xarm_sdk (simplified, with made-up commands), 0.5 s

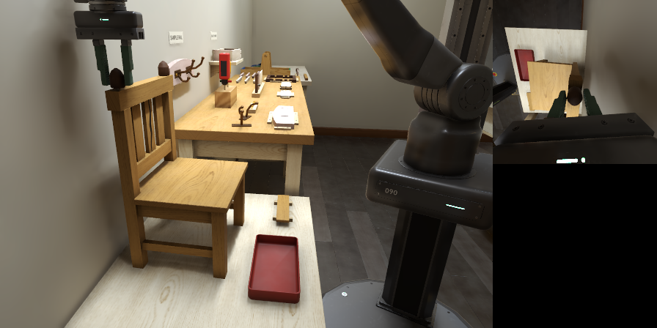R 519 -550 443, 0 0 -100, 56 -83 0, 34. Base. Camera 941 35 531, -78 -51 -37, -55 83 1
arm.set_servo_cartesian([519.3, -550.0, 442.7, -179.9, 0.0, 33.9])
arm.set_gripper_position(259)
base.move(0.0, 0.0, 0.0)

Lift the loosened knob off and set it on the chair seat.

arm.set_servo_cartesian([519.4, -549.8, 442.1, -179.7, 0.0, 69.7])
arm.set_gripper_position(143)
base.move(0.1, 0.2, 0.0)
